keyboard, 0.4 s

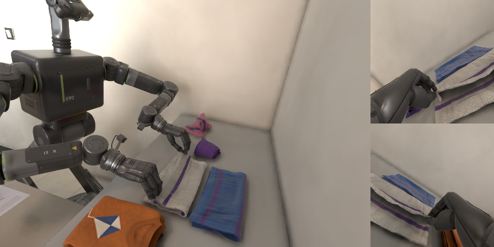R -50 448 497, 51 86 -4, 83 -50 -25, 0, tips 14 38 126, 17 52 126, 4 51 126, -13 47 122, -28 49 110. L 32 448 733, 45 86 -24, -83 50 25, 0, tips 14 -46 122, 21 -58 126, 4 -51 124, -13 -51 122, -27 -52 109. Base. Camera 1304, 4 40 92, 100 -9 0

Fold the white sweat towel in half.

R> a6 f4 w2 L> a11 f3 w8
